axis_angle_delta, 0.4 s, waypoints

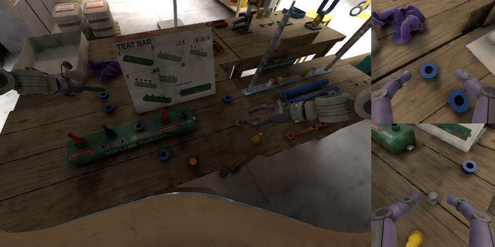R 419 -262 84, 39 58 -72, 83 -56 0, 41, tips 0 -29 146, 0 29 146. L 573 429 95, 68 -12 -72, -18 -98 0, 73, tips 0 45 146, 0 -45 147. Base. Head 0 57. Camera 90 0 542, 54 0 -84, 0 -100 0

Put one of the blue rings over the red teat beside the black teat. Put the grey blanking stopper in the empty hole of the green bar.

right position: 0.0 0.0 -0.1; rotation: -0.71 -0.69 -0.18 0.1; gripper: 4.2; thumb: 0.0 0.0 0.0; index: 0.0 0.1 0.0
left position: 1.8 1.0 -1.3; rotation: 0.15 0.01 0.99 2.2; gripper: 7.3; thumb: 0.0 0.0 0.0; index: 0.0 -0.1 0.0
base: 0.0 0.0 0.0
head: -0.1 -0.1
